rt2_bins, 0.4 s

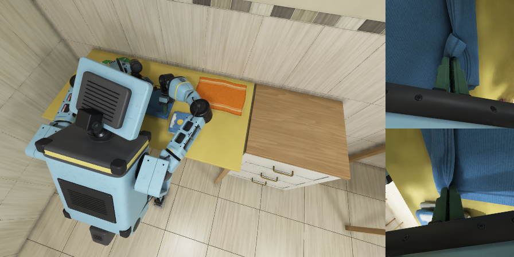R 466 -115 849, -53 -1 -85, 85 0 -53, 2. L 520 106 846, -54 0 -84, -74 47 48, 4. Base. Camera -25 -436 1787, 41 12 -90, 27 -96 -1

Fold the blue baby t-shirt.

0 144 128 130 128 128 128 255 120 128 132 128 128 128 239 128 128 128
